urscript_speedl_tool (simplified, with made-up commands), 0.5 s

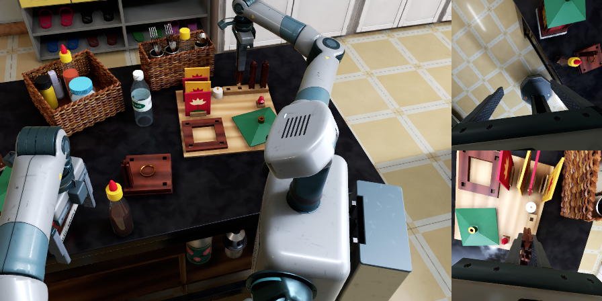R 97 1032 1367, 0 100 0, -24 0 97, 23. L -285 810 487, 0 100 0, 16 0 99, 128. Base. Camera 1188, 3 75 67, 100 -4 0

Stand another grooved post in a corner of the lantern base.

right: speedl(in_tool([0.150, -0.173, -0.014, -0.01, 0.00, 0.06]), a=5)
right: rq_move(255)
left: speedl(in_tool([0.000, 0.000, 0.000, 0.00, 0.00, 0.00]), a=5)
left: rq_move(0)
set_base([0.000, 0.000, 0.000])
